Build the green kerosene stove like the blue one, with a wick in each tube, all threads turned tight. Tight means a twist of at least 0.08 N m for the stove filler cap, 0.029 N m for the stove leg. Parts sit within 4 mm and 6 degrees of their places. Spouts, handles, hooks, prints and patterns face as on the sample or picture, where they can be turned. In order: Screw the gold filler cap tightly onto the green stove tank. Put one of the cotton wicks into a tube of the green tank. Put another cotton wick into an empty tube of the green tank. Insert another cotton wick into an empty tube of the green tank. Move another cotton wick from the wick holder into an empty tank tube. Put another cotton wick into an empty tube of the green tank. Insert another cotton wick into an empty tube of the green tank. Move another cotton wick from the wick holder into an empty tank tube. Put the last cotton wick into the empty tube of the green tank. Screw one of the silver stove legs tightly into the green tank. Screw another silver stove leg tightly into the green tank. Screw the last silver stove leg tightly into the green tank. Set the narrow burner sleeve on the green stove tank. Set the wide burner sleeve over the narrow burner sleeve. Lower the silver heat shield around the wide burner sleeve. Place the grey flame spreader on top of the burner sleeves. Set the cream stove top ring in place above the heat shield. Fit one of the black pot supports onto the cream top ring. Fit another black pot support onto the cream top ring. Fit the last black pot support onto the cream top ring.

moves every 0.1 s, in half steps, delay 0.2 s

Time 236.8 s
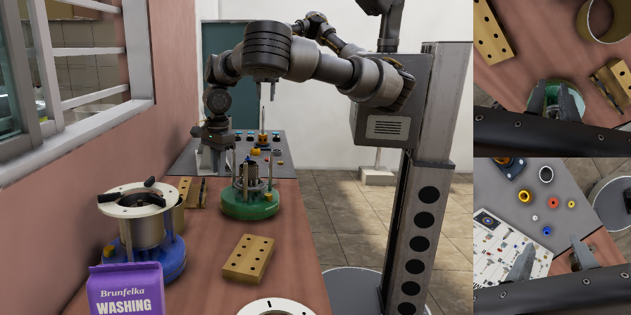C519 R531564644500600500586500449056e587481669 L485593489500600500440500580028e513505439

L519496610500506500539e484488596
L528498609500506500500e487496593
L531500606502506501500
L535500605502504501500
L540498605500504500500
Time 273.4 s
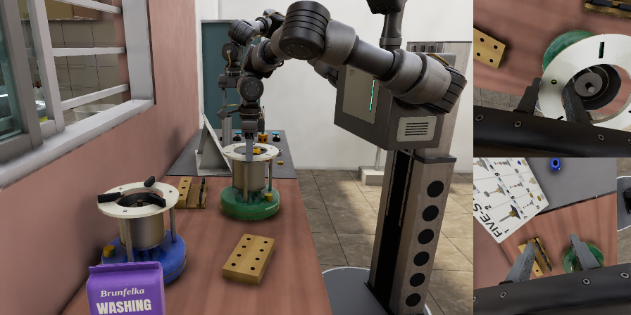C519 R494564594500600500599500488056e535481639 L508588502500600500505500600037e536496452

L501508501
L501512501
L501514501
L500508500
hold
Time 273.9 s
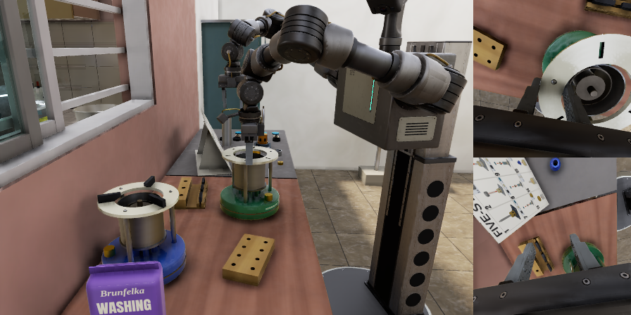C519 R494564594500600500599500488056e535481639 L508591502500600500505500600037e535498452

hold
hold
R494502483500498500460 L500502500500500500510
R485506464 L500500500500500500507
R475520439500496500500
R468534420500496500500 L500496497
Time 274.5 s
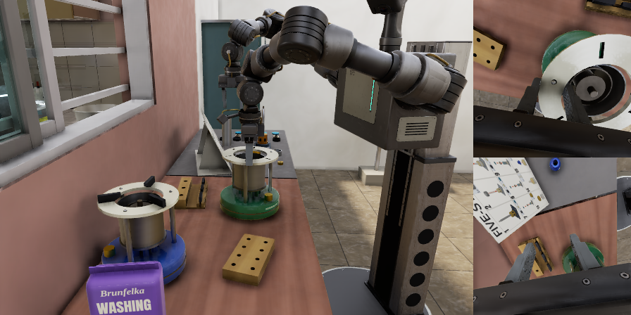C519 R494564594500600500599500488056e535481638 L508591503500600500505500600039e535498452

R466546413500496500500 L500482497
R466550413500496500500 L501470493
R468552415500494500500e459528415 L506464467
R466552413499494501500 L512468432
R465550412499494501500 L515474405
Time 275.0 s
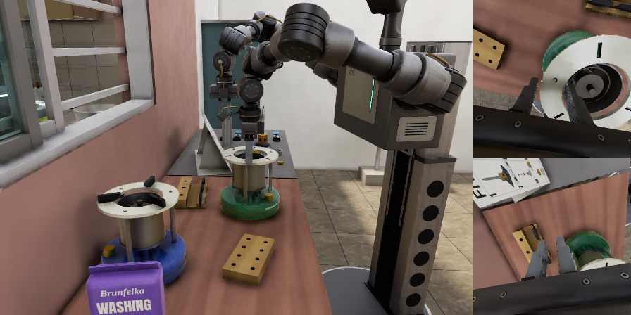C519 R486573574501600500600499492016e523486620 L508588502500600500505500600044e536496451

R466550411 L516484392e537482408
R465552412500496503500 L518488388e544484407
R466552416500494503500 L519490392
R468556418500494500500 L519488392
R469560422500496500500 L519490389
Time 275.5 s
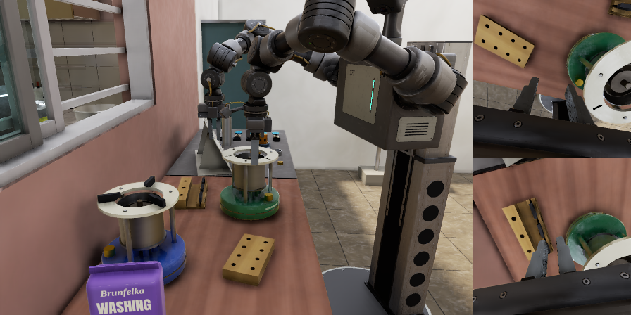C519 R477587551501600500600499496016e515496596 L512582478500600500505500600044e545491430

R471570429499496501500 L518494388
R474580440500496503500 L518496393e554500430
R479590455500496503500 L515502410e548502443
R486592468e504590449 L512508432e534510458
R491582483e503584467 L506514459e518512475
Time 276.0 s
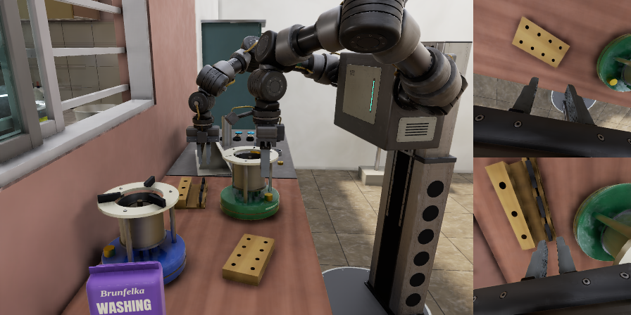C519 R469604531501600500600499501016e513513571 L517580449500600500505500600044e559491409

R496566496500500500500 L502514480
R497544500 L500510494
R500526503
R500510500
L501498501
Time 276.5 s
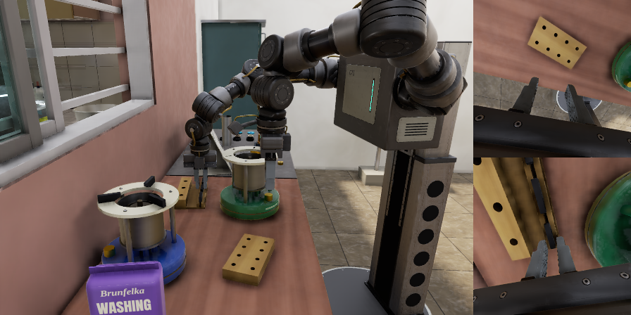C519 R467624527501600500600499502016e514531562 L518583439500600500505500600044e563493402

R500500500
hold
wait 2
R497508500
R496518502500498500500
R496518502
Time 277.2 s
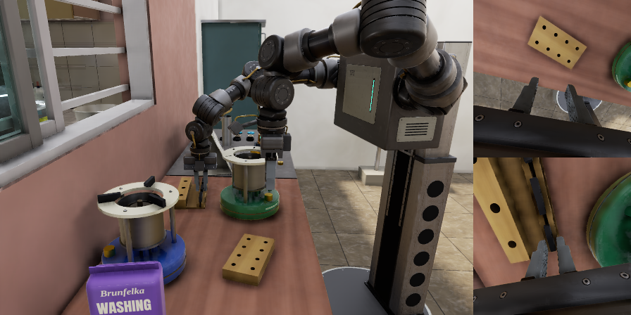C519 R467625527500600500600500502016e514532562 L518582439500600500505500600044e563493402

R496514502
R499518501
R500524500
R500518500
R500510500
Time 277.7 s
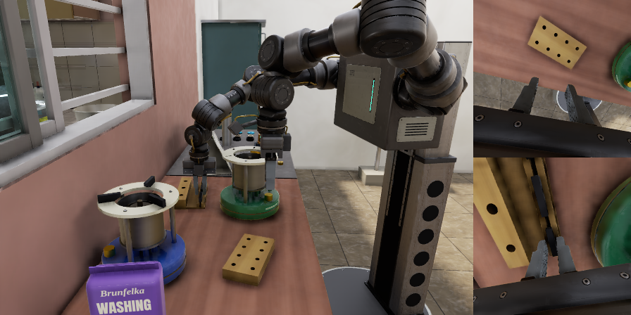C519 R466629527500600500600500503016e515536560 L518582439500600500505500600044e563493402

R500504500
hold
hold
R500498500500500500484
hold
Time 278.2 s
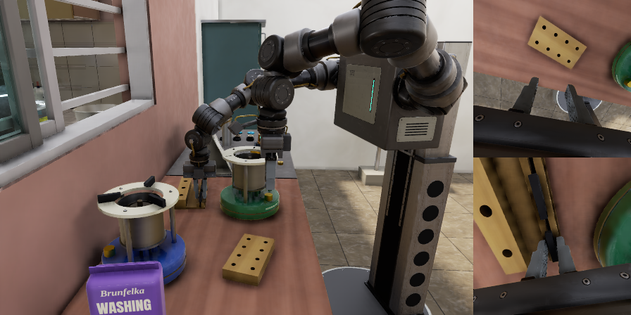C519 R466632527500600500600500503016e516539559 L518582439500600500505500600044e563493402

hold
hold
R500496500
R500480500
R500458500
R501432501500496500500
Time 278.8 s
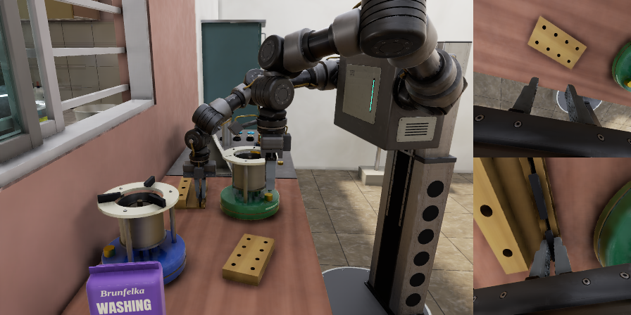C519 R466632527500600500600500503009e516539559 L518583439500600500505500600044e563493402

R501414501500492500500
R500400503500490500500
R500394500500488500500
R503388500500488500500 L500500500
R510390498500486500500
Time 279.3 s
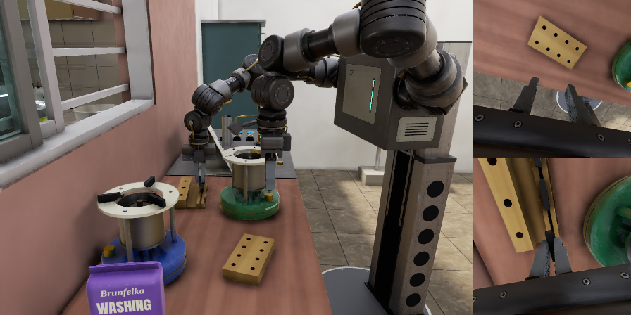C519 R466614527500600500600500508009e514524563 L518583439500600500505500600044e563493402

R525394494500482500500
R543406486500476497500e518418516
R566424479501470499500
R587446475501466499500
R598470471500466500500
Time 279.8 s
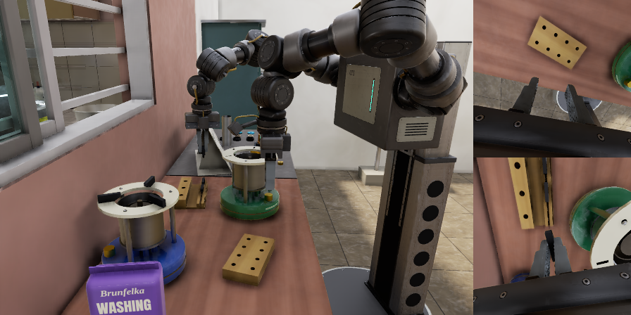C519 R471586525499600500597501523009e516503568 L518583439500600500505500600044e563493402

R602488470499466499500
R604496468499466499500
R607498468500466497500e510480498
R608504467500466497500e512482484
R604506468501468499500
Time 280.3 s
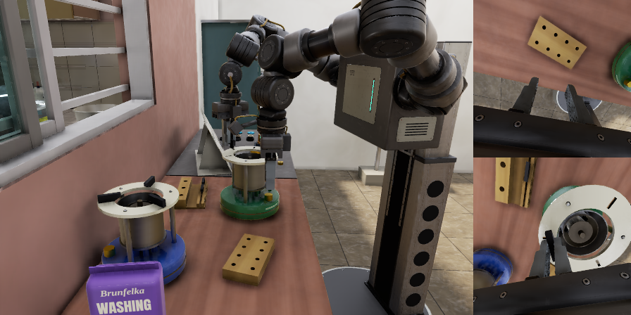C519 R496578518499600500586501552009e519492574 L518583439500600500505500600044e563493402

R585510473500472500500
R564516481499478499500
R539520487
R518516495
R507510498
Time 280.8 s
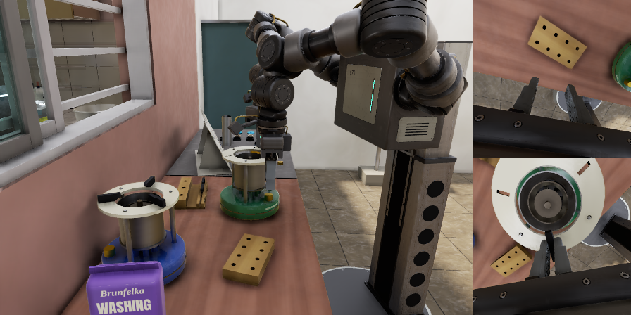C519 R520580511499600500569500573009e521490569 L519583439500600500505500600044e563493402

hold
R500500500
hold
hold
R500504500
R499508501
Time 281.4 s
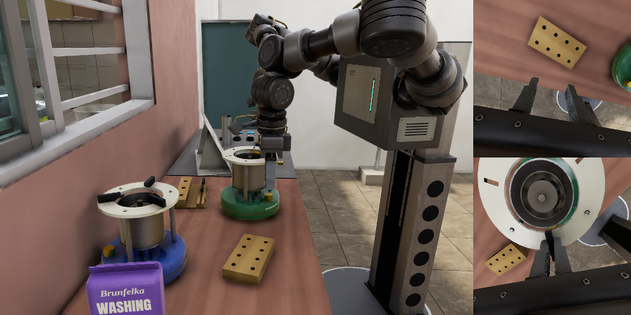C519 R522583510500600500568500573009e521491568 L518583439500600500505500600044e563493402

R499510501
R500510500
R501506501
R503502503
R501500501
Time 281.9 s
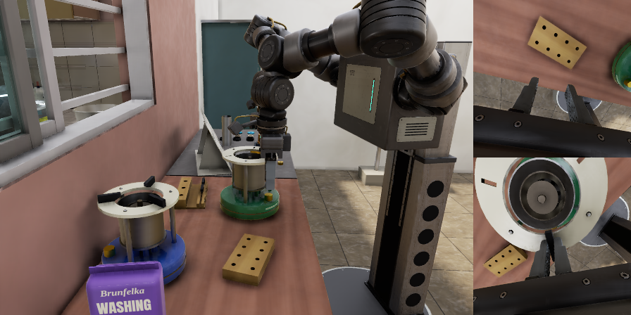C519 R522585510500600500568500573009e520493568 L518583439500600500505500600044e563493402

R500502500
hold
R499500499
hold
hold
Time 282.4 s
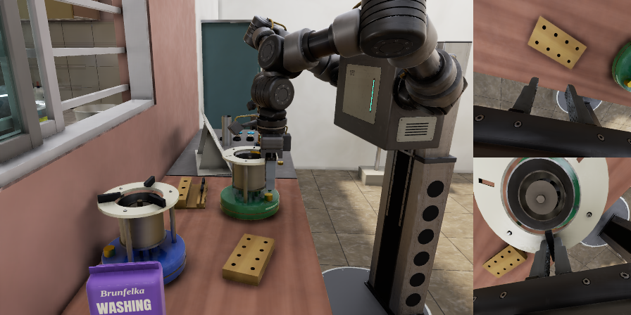C519 R522586510500600500568500573009e520493568 L518583439500600500505500600044e563493402

R501506501
R500512500
R500512500
R500508500
hold
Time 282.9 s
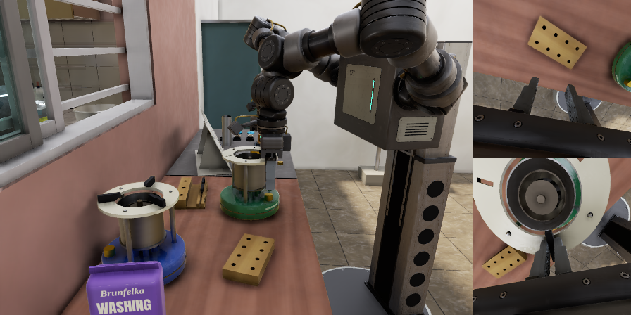C519 R522587510500600500568500573009e520494567 L518583439500600500505500600044e563493402

hold
R500502500500500500510
R500500500500500500508
hold
hold
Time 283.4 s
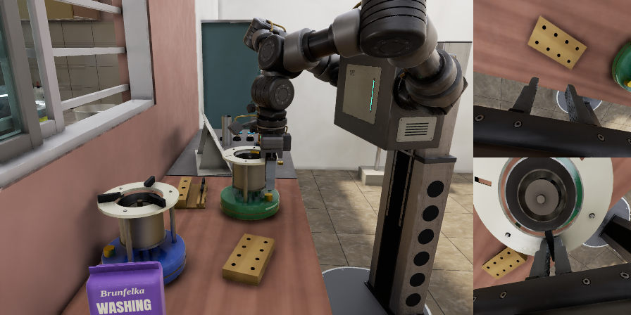C519 R522588510500600500568500573011e519495567 L518583439500600500505500600044e563493402

hold
hold
R501494501
R501476501
R496460504500502500500
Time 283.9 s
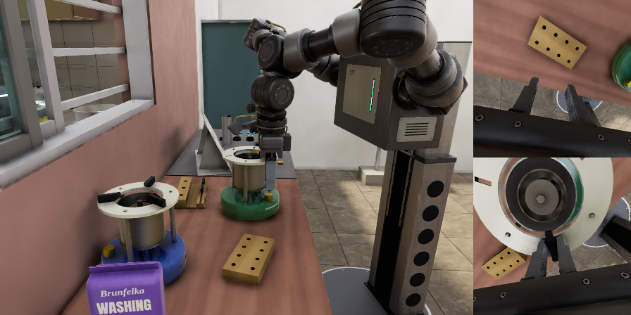C519 R522588510500600500568500573017e519495567 L518583439500600500505500600044e563493402

R469464518500512500500
R442478536500524500500
R421496549501530499500
R411504554500532500500e487506543
R408510557500534500500e487510540
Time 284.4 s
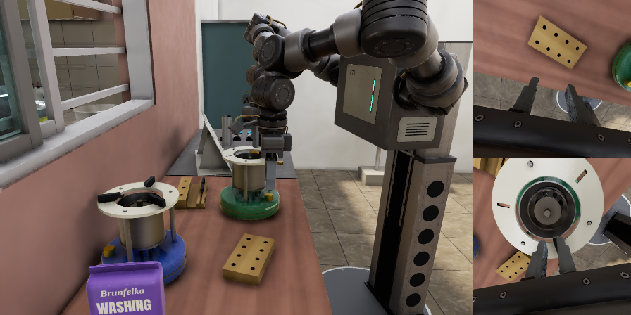C519 R514581515500600500576500565017e520491572 L519582439500600500505500600044e563493402

R411510557500534500500
R411512557501534501500
R410512555500534503500
R411520554500534500500
R411528554500534500500
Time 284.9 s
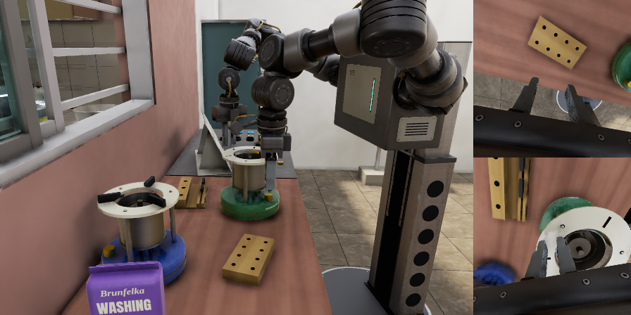C519 R490583530500600500592500539017e516495582 L518583439500600500505500600044e563493402

R418546549501532501500
R431564542500528503500
R450584530500522503500
R468596519500518500500
R485604508500512500500
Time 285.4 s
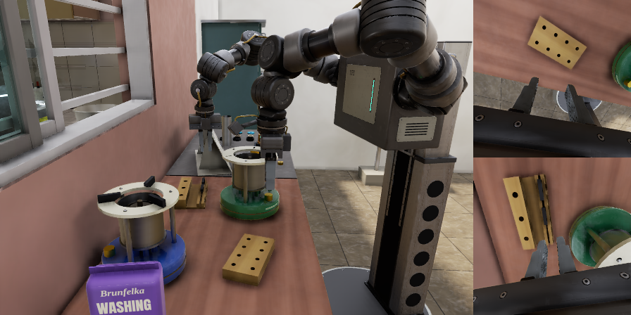C519 R469595542500600500599500512017e512506584 L518583439500600500505500600044e563493402

R494600503500508503500e493564493
R500586500500504503500e496550493
R501566499
R501544499500502500500
R500528500
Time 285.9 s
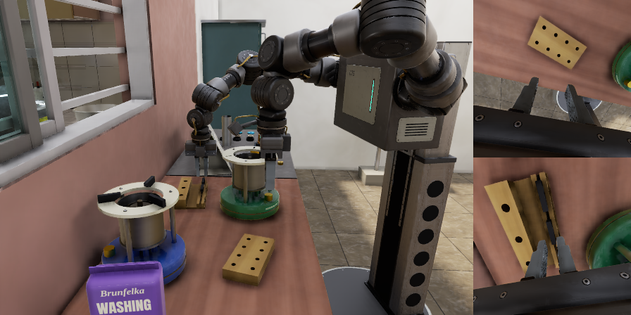C519 R466620544500600500600500503017e510523582 L518583439500600500505500600044e563493402

hold
hold
hold
R500500500
R500502500
R500510500
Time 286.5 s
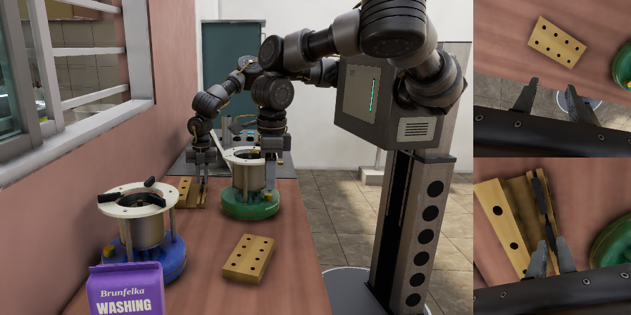C519 R466625544500600500600500502017e510528580 L518583439500600500505500600044e563493402

R499518501
R499518501
R497514500
R499518499
R501524499
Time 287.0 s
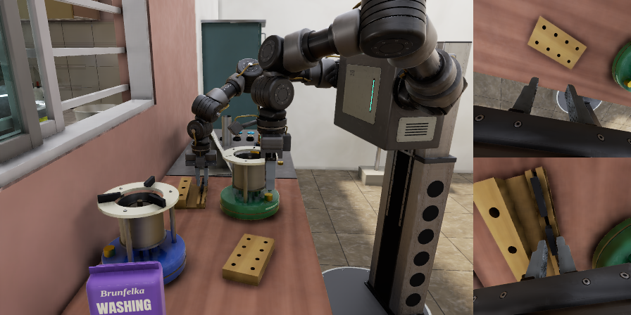C519 R466628545500600500600500502017e510530579 L518583439500600500505500600044e563493402

R503518500
R500508500
hold
R500502500
R500500500500502500483
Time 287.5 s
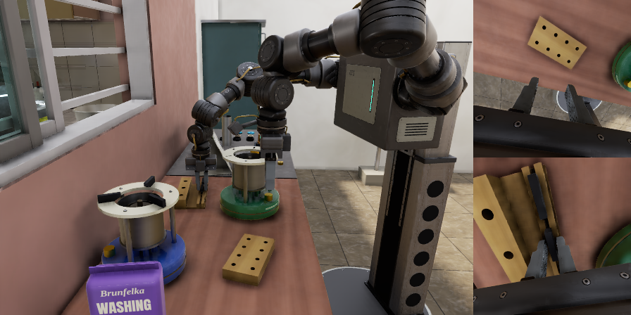C519 R466632544500600500600500502017e510534578 L518583439500600500505500600044e563493402

hold
hold
hold
R501496501
R501480501
R500458500
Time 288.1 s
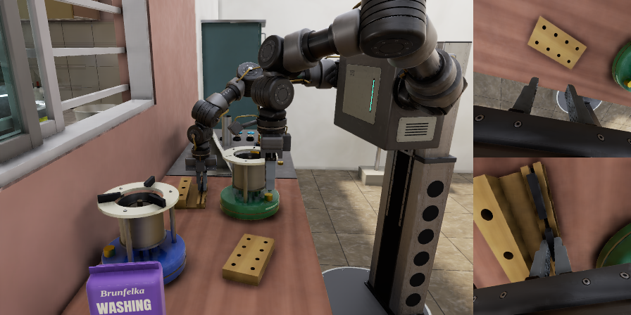C519 R466632544500600500600500501009e510534578 L518583439500600500505500600044e563493402

R500432500
R500414500500502500500
R500400500500504500500
R501396501500504500500
R506394500500504500500e509426511
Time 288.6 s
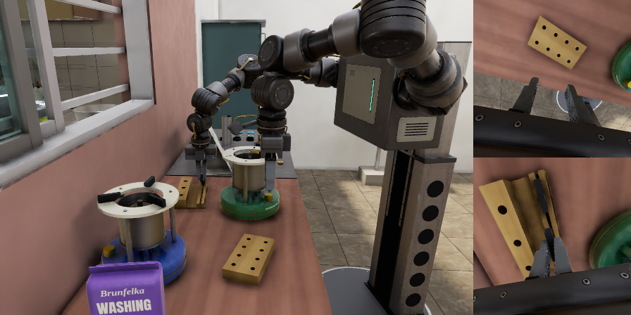C519 R466619544500600500600500501009e509525581 L518583439500600500505500600044e563493402

R516396498500506497500e513426512
R534402496501508499500e515428519
R554410493500508500500e515432531
R575430490500510500500e518434536
R592450487499512499500e518444536
